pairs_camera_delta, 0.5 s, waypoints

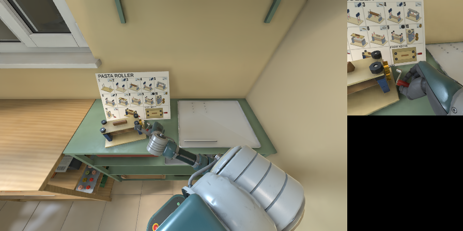R -142 92 682, -55 31 78, 40 -72 57, 4, tips 15 34 124, 15 61 125, 7 45 63, -10 43 56, -22 42 51. Base. Head -39 50. Camera 619, 0 -64 -77

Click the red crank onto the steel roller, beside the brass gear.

position x=+22 y=-16 z=-11 rotation rx=+12.6 ry=-2.5 rz=-15.1 grip=-4 thumb thumb_x=+2 thumb_y=+19 thumb_z=-7 index index_x=+3 index_y=-19 index_z=-7 middle middle_x=+0 middle_y=+0 middle_z=+0 ring ring_x=+0 ring_y=+1 ring_z=+0 little little_x=+0 little_y=+0 little_z=+0 | base forward=+0 left=+0 turn_left=+0.0
